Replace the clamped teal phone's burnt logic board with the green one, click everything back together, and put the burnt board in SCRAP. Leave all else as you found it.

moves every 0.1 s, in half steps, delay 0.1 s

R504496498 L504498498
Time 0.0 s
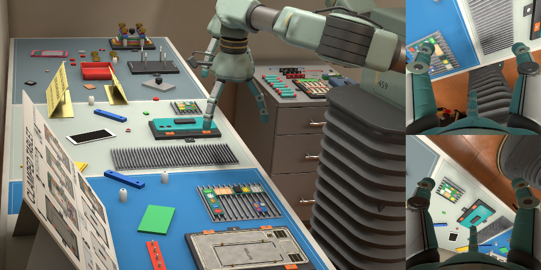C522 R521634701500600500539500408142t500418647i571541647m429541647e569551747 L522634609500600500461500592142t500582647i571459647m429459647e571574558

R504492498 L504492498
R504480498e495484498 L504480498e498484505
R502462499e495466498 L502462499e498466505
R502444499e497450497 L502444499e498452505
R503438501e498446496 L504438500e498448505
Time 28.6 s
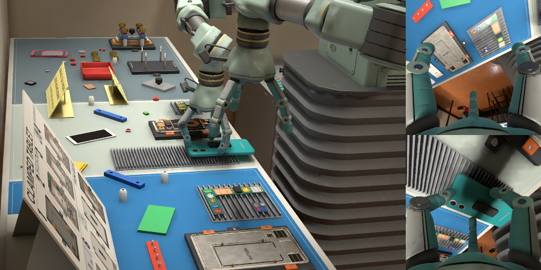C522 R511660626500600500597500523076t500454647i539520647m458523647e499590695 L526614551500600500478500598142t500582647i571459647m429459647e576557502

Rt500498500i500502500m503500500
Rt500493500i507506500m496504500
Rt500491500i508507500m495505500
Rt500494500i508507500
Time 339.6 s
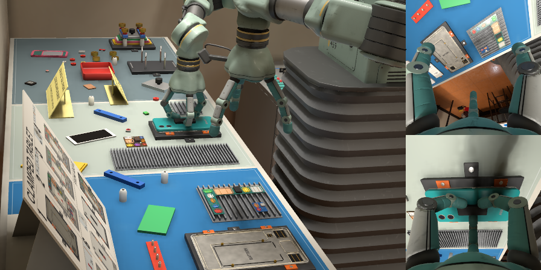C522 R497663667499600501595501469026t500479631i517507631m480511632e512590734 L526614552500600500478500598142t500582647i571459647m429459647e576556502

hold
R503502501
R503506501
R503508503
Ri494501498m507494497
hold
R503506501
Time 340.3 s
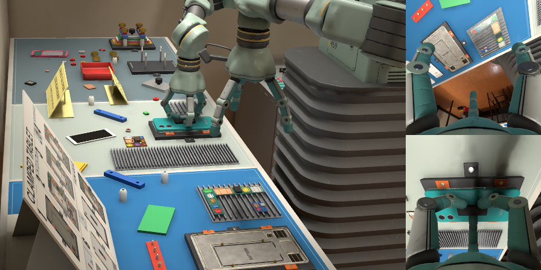C522 R497664667499600500595501469026t500479631i517507630m480511631e512590734 L526614552500600500478500598142t500582647i571459647m429459647e576556502

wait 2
R503510503
R504514505
R506518504
R507522506
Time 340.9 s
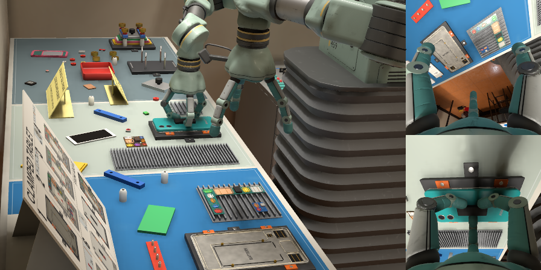C522 R497664667499600500595501469026t500479631i517507630m479511631e512590735 L526614552500600500478500598142t500582647i571459647m429459647e576556502

R507526506i495500498m508496498
R507528506
hold
hold
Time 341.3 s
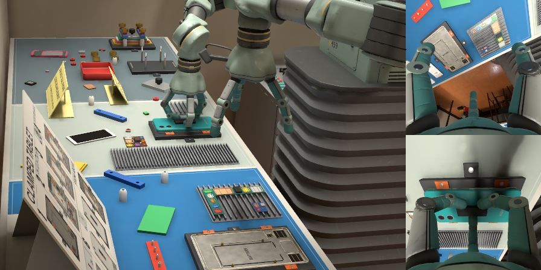C522 R497664667498600500595502469026t500478630i517507629m479511630e512590735 L527614551500600500478500598142t500582647i571459647m429459647e576556502

R507526506503500497500
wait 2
R506518504
R503510503
R503500501
R502494499t500503500i496500499m506497499
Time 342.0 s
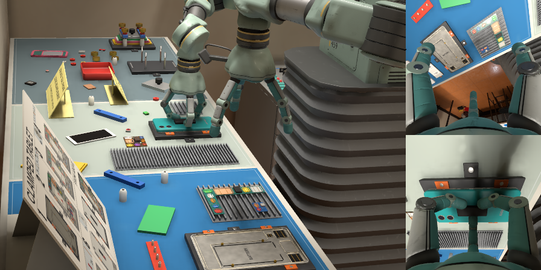C522 R497664667499600500595501469026t500479630i517507630m479511630e512590735 L526614551500600500478500598142t500582647i571459647m429459647e576556502

R502494499t500500499i499500499m502499499
Rt500499499i501500499m500500499
Rt500497499i502501499m498501499
Rt500496500i503502500m497501499
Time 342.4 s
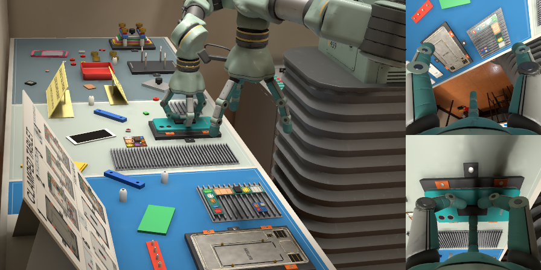C522 R497664667500600501595501469028t500478630i518507630m479512631e512590734 L526614552500600500478500598142t500582647i571459647m429459647e576556502

Rt500495501i504502500m496502500
Rt500494501i507506502m495503502
Rt500495501i506506502m497502502
Rt500497501
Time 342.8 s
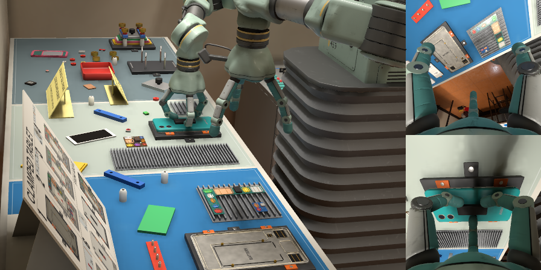C522 R497664667500600501595501469040t500472631i523511631m474514631e512590734 L526614552500600500478500598142t500582647i571459647m429459647e576556502

Rt500498501i503503501m499501501
R503496501t500499501
R503488501i501501501
R502480499500498500500t500503501i497499501m503499501
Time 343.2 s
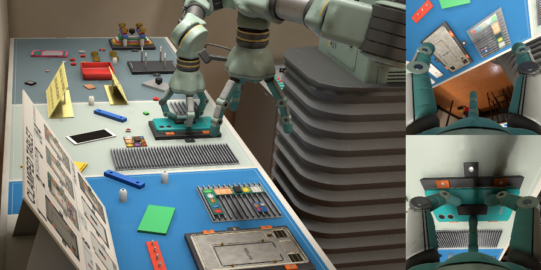C522 R497663667500600501595501469045t500469632i527515632m474515632e512590734 L526614552500600500478500598142t500582647i571459647m429459647e576556502

R497470497500490500500t500509500m504498500
R488466492500480500500t500506500i496498500m504498500
R473472481501474502500t500505500i496498500m504498500
R454482467501472502500t500502500i496498500m504498500
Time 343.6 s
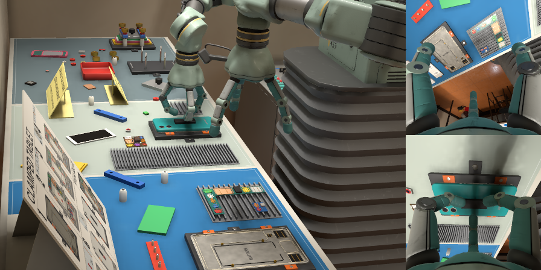C522 R496658666500600501597501476036t500476633i523513633m477513633e511587734 L526614552500600500478500598142t500582647i571459647m429459647e576556502

R435492451498472501500t500499499i499499499m501499499
R419496440498472501500t500501499i496498498m504498498
R412498437499472503500t500499500i499499500m501499500
R412498437501472502500t500502499i497498499m504498499
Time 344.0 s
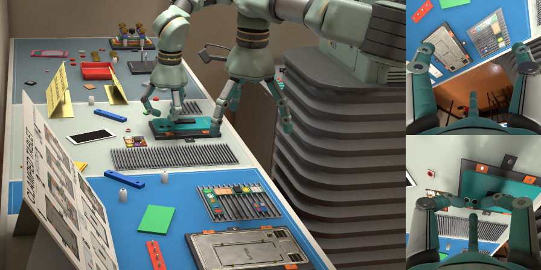C522 R483657657499600500600501494030t500477632i520511631m480511631e506585725 L526614552500600500478500598142t500582647i571459647m429459647e576556502

R424496445499472503500t500501500i500500501m500500501
R439496456499472503500i498499500m502499500
R461498473499472503500t500499501i501501501m499501501
R479500485499472503500t500500501i500500501
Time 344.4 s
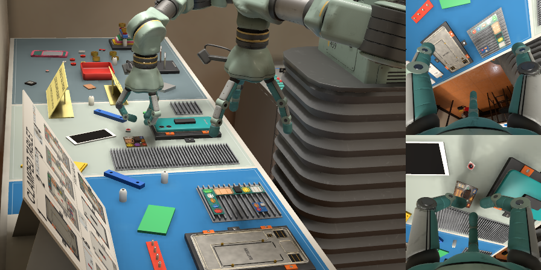C522 R470657648498600500599502512027t500478632i519511632m482510632e502584711 L526614551500600500478500598142t500582647i571459647m429459647e576556502

R491504495499480503500
R497506499499488503500
R501506502500494500500
R503502501500498500500
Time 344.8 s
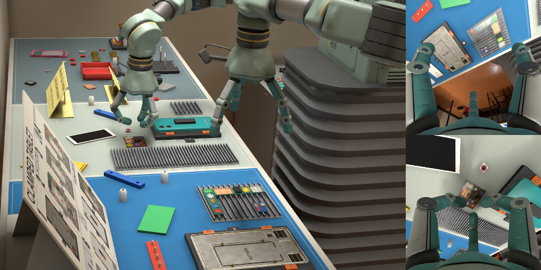C522 R467658646497600499597503523028t500478633i519511633m481511632e501584708 L526614552500600500478500598142t500582647i571459647m429459647e576556502

hold
hold
hold
R503516503
R503534501
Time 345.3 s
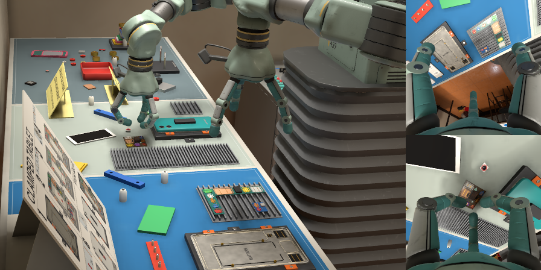C522 R467659646497600500597503524028t500478633i519511633m481511632e501584708 L526614551500600500478500598142t500582647i571459647m429459647e576556502

R503548501
R502544499
R503536501
R503524501
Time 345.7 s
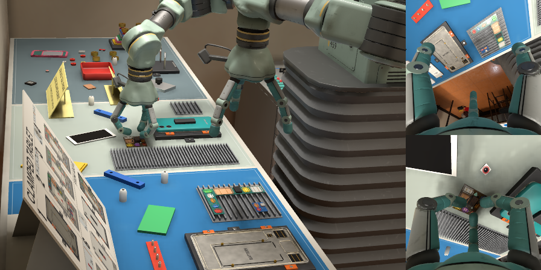C522 R468666646498600500597502524028t500478633i519511633m481511632e501589707 L526614551500600500478500598142t500582647i571459647m429459647e576556502

R503512501
R503504501
hold
hold
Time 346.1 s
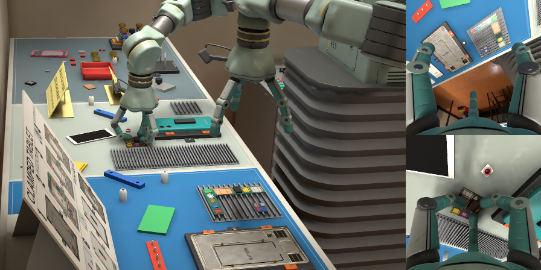C522 R468669646497600500597503524028t500478633i519511632m481511632e501590706 L527614552500600500478500598142t500582647i571459647m429459647e576556502

Rt500505500i493496501m507496501
Ri491495501m508495501
Rt500505500i496498501m503498501
Rt500504500i500501500m499501500
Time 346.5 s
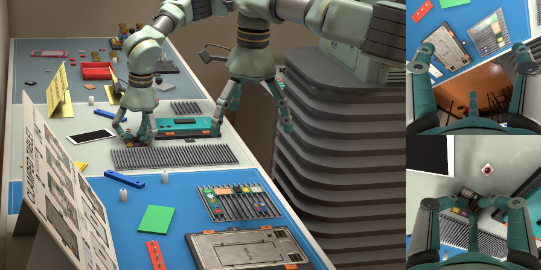C522 R468669646498600499597503524021t500482633i517508634m483509634e501590706 L527614551500600500478500598142t500582647i571459647m429459647e576556502

Rt500504500m498502499
Rt500504500
Rt500500499i497499499m503498499
Rt500500498i494497498m506496498
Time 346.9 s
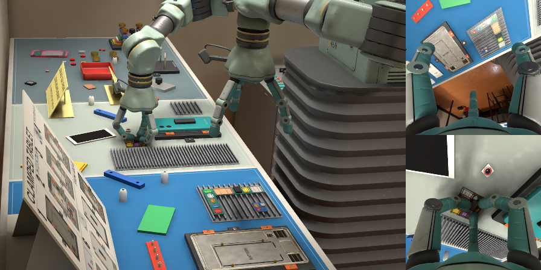C522 R468669646498600499597503524020t500487633i516510632m482511632e501590706 L526614551500600500478500598142t500582647i571459647m429459647e576556502

Rt500500498
hold
Rt500501499i494498497m506497497
Rt500502499i493498497m507497497
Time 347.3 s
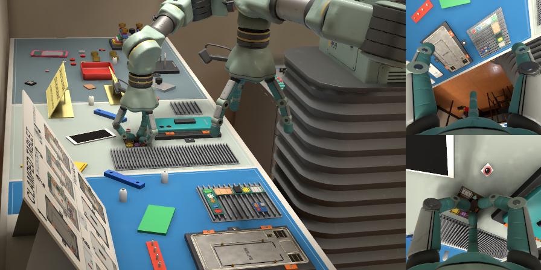C522 R468669646498600499597503524019t500486631i517508632m483509632e501591706 L526614551500600500478500598142t500582647i571459647m429459647e576556502

R501498502t500503498i494497497m506497497
R502490504
R502478504t500504498i493496496m507497496
R503460501
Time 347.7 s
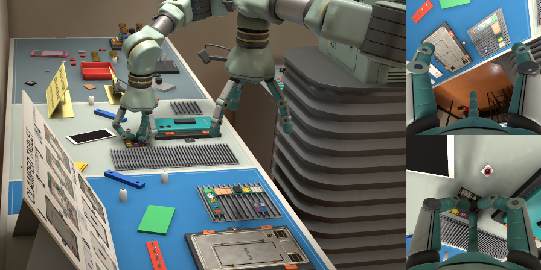C522 R468669646498600500597502524017t500486631i515508632m484508632e501590706 L526614551500600500478500598142t500582647i571459647m429459647e576556502

R503458501m508497496
hold
hold
hold
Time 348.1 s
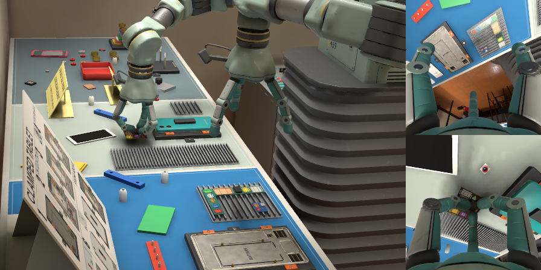C522 R468663646497600500597503524017t500486631i515508632m485508632e501587707 L526614551500600500478500598142t500582647i571459647m429459647e576556502

hold
R503472501
R503444501
R501410502
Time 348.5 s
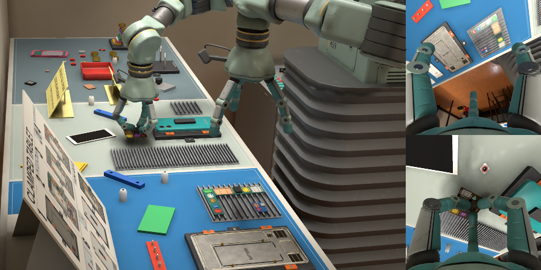C522 R468661646498600500597502524016t500486631i515508632m485508632e501586707 L526614551500600500478500598142t500582647i571459647m429459647e576556502

R501394502
R503398501i493495496m507496495
R503416501
R503450501
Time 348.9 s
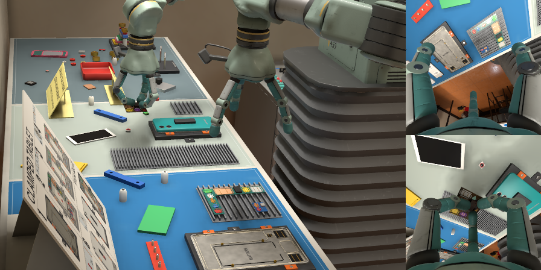C522 R468644646497600499597503524016t500486632i515508632m485508632e501576709 L526614552500600500478500598142t500582647i571459647m429459647e576556502

hold
hold
hold
hold
B500494500
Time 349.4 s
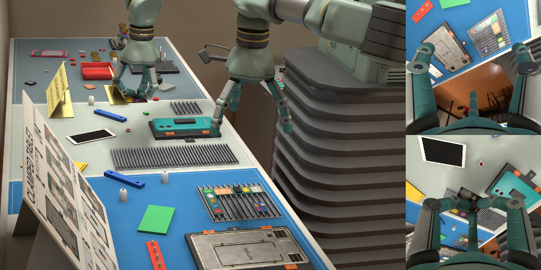C522 R468639646498600499597503524016t500485632i515507632m485507632e501572709 L526614551500600500478500598142t500582647i571459647m429459647e576556502

B500483500
B500471500
B501460500
B501449500
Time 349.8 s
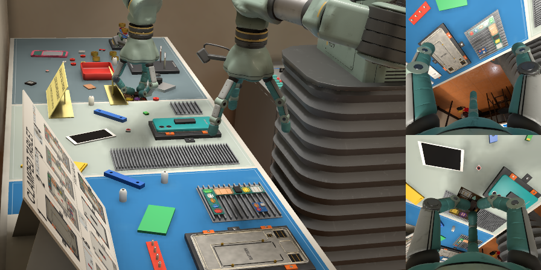C522 R467639651497600500597503524016t500485632i515507632m485507632e500572715 L525615556500600501478499598142t500582647i571459647m429459647e575556508

B501441500
B501436500
Ri494494495m507496495 B501434500
B501433501
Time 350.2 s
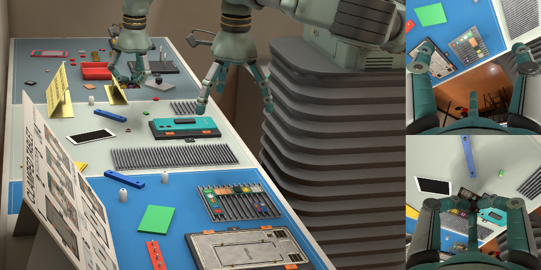C522 R460640675498600499597502524016t500485632i515507632m485507632e494572738 L519614581500600500478500598142t500582647i571459647m429459647e569556531

B501434500
R503496501 B501438500
B500444500
B500452500
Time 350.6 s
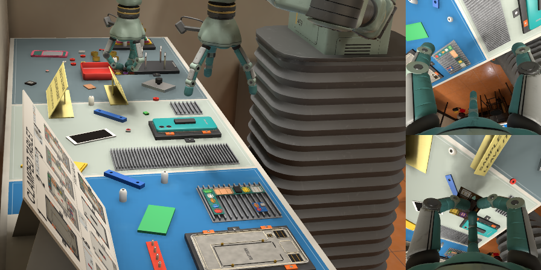C522 R454639702498600499597503524016t500485632i515507632m485507632e487572765 L513614608500600500478500598142t500582647i571459647m429459647e563556558

B500462500
B501473500
B501486500
hold
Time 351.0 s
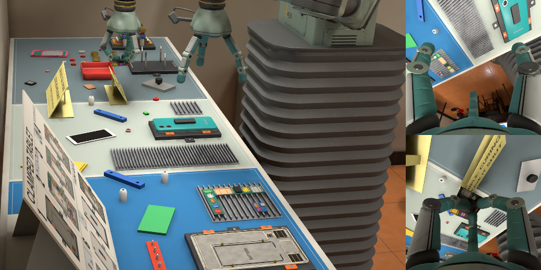C522 R450639719498600499597503524016t500485632i515507632m485507632e484572781 L509614625500600499478501598142t500582647i571459647m429459647e560556574

hold
hold
hold
hold
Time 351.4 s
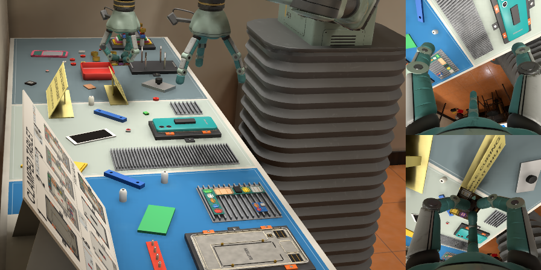C522 R450639718497600500597503524016t500485632i515507632m485507632e483572782 L509614624500600500478500598142t500582647i571459647m429459647e559556575

hold
hold
Rt500505497i495495496m506496496
hold
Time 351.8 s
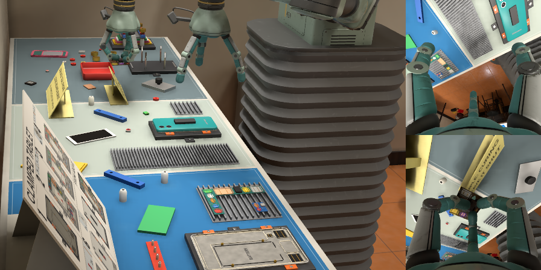C522 R450639720498600499597503524016t500485632i515507632m485507632e483572782 L509614625500600500478500598142t500582647i571459647m429459647e559556575

hold
hold
hold
R493498525
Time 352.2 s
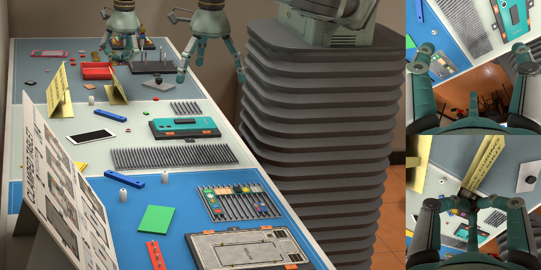C522 R450639719497600500597503524016t500485632i515507632m485507632e483572782 L509614625500600500478500598142t500582647i571459647m429459647e559556575

R481498549
R466498581
R459496601499500498500
R453496614
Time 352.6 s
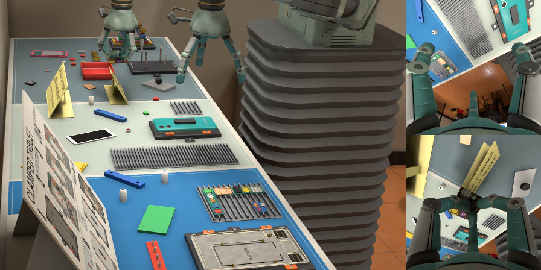C522 R447639726497600500597503524016t500485632i515507632m485507632e485572787 L509614624500600500478500598142t500582647i571459647m429459647e559556575

R452498616
R452498616502502499500
R452498616
R452498615
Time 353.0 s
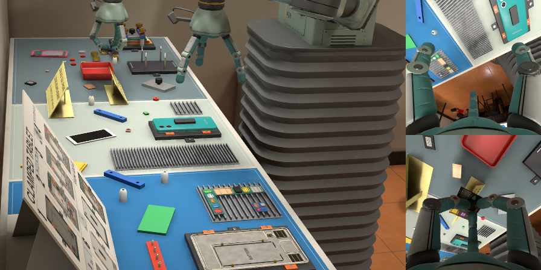C522 R438639747499600499597501524016t500485632i515507632m485507632e488571798 L509614625500600500478500598142t500582647i571459647m429459647e559556575

R453502614501500497500
R459516601t500506496i496494496
R468532580
R480554551
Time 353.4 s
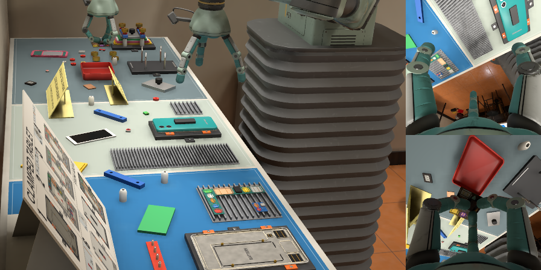C522 R429640767500600500597500523016t500485632i515507632m485507632e491572802 L509614625500600500478500598142t500582647i571459647m429459647e559556575

R491568525
R499572507
R502562499
R504538498i494497496m506495496
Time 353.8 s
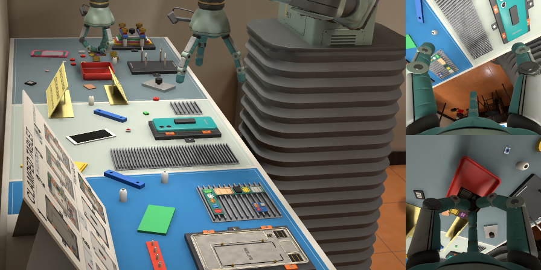C522 R426652774501600500597499523017t500485632i516505632m484507632e490579802 L509614625500600500478500598142t500582647i571459647m429459647e559556575

R504516498
hold
hold
hold
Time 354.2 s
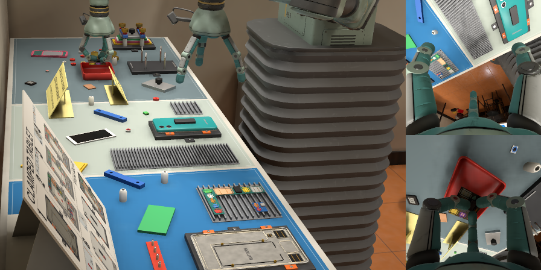C522 R427657774500600500597500523017t500485632i516505632m484507632e490582801 L509614625500600500478500598142t500582647i571459647m429459647e559556575

R509514494
R513532490
R513544490i494498497
R509544494498500501500
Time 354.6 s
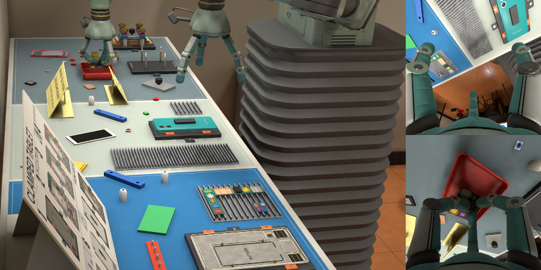C522 R428661773500600500597500523017t500485632i516505632m484507632e490583801 L509614625500600500478500598142t500582647i571459647m429459647e559556575

R504534498
R504522500t500504497i495499497m504496497
R502508499t500501499i498499499m502498499
Rt500499500i501500500m499500500
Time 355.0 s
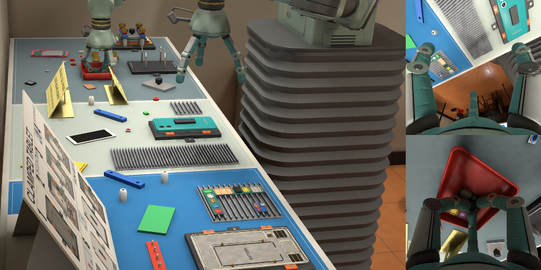C522 R428667773500600499597500523017t500485632i516506632m484507632e490587801 L509614625500600500478500598142t500582647i571459647m429459647e559556575

Rt500498500i502501500m498501500
Rt500497500i504502500m497502500
Rt500496500i502503500m499502500
Rm500502500
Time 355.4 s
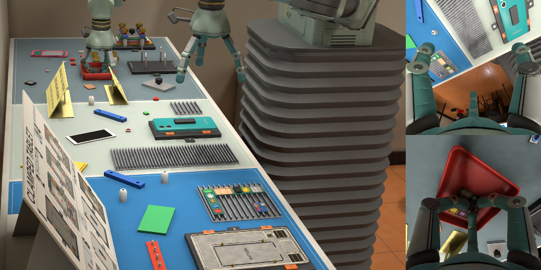C522 R428668772500600499597500523022t500483632i518507632m482508632e490588801 L509614625500600500478500598142t500582647i571459647m429459647e559556575

Rt500498501i500503501
hold
Ri500502500m500501500
Rt500499500
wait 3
R503488501
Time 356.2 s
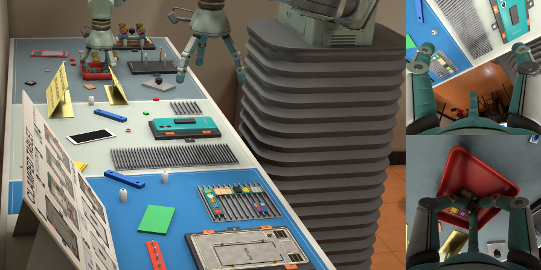C522 R428668773500600499597500523025t500479633i518510632m482510632e490588801 L509614625500600500478500598142t500582647i571459647m429459647e559556575

R504474500
R503454501
R504436500
R502414499
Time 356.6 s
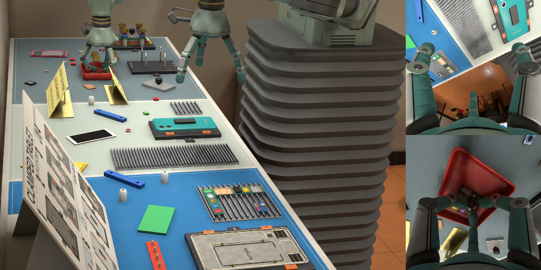C522 R428664773500600499597500523025t500479633i518510632m482510632e490586802 L509614625500600500478500598142t500582647i571459647m429459647e559556575

R504400498
R507390501
R514390503
R531396507
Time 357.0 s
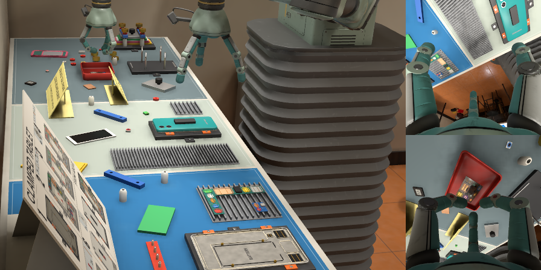C522 R428648773500600499597500523025t500479633i518510632m482510632e491576804 L509614625500600500478500598142t500582647i571459647m429459647e559556575

R550408512t500496500i503502500m496502500
R562428516t500488501i511506502m489507502
R561448516t500486506i518510512m482510512
R541472509t500480514i517510514m483510514
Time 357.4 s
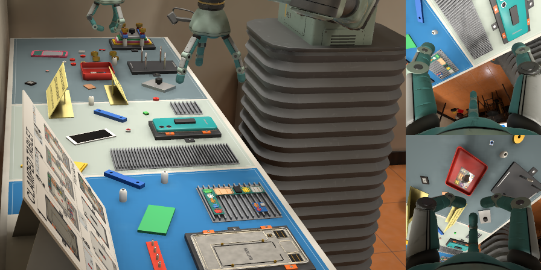C522 R435631774499600499597501523034t500475633i521512633m479512633e496567812 L509614625500600500478500598142t500582647i571459647m429459647e559556575

R519486505i512507510m488507510
Rm495503504
Ri501501501
R502498499
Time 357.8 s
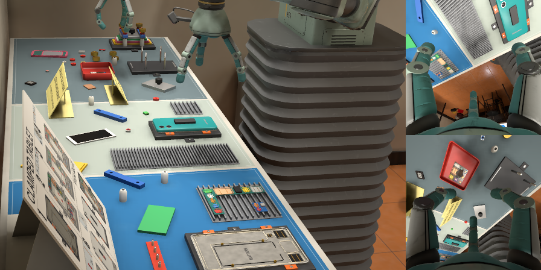C522 R440628776500600499597500523073t500455647i539522646m461522646e499565816 L509614625500600500478500598142t500582647i571459647m429459647e559556575

Rt500500499
hold
hold
hold
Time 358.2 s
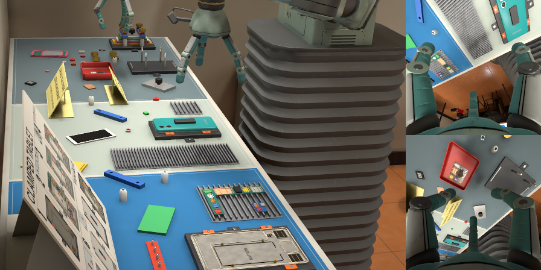C522 R440628776500600499597500523074t500455647i539523646m461523646e499565816 L509614625500600500478500598142t500582647i571459647m429459647e559556575

hold
hold
hold
hold
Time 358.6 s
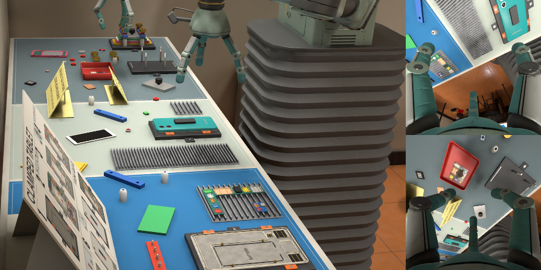C522 R440628776500600499597500523074t500455647i539523646m461523646e499565815 L509614625500600500478500598142t500582647i571459647m429459647e559556575

hold
hold
